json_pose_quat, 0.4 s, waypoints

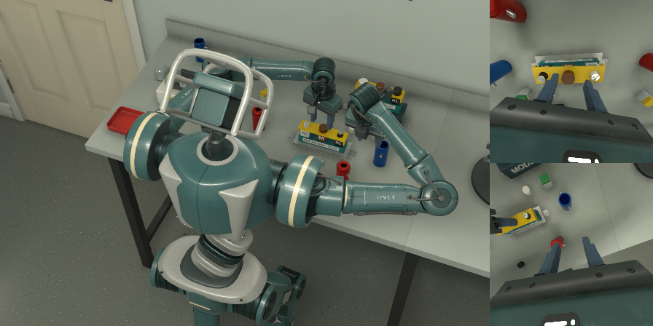R 324 -313 1067, 24 -9 -97, -18 -98 4, 43. L 441 -142 960, 2 0 -100, 29 96 0, 48. Base. Camera -885 -514 2424, 57 28 -77, 38 -92 -5
{"right": {"position": [0.324, -0.313, 1.067], "rotation": [0.033, 0.988, -0.085, 0.126], "gripper": 0.043}, "left": {"position": [0.441, -0.142, 0.960], "rotation": [0.011, 0.147, 0.989, -0.001], "gripper": 0.048}, "base": [0.000, 0.000, 0.000]}

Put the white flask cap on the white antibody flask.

{"right": {"position": [0.403, -0.278, 1.026], "rotation": [0.055, 0.963, 0.234, 0.125]}, "left": {"position": [0.431, -0.086, 0.988], "rotation": [0.063, -0.155, 0.984, -0.057], "gripper": 0.106}}
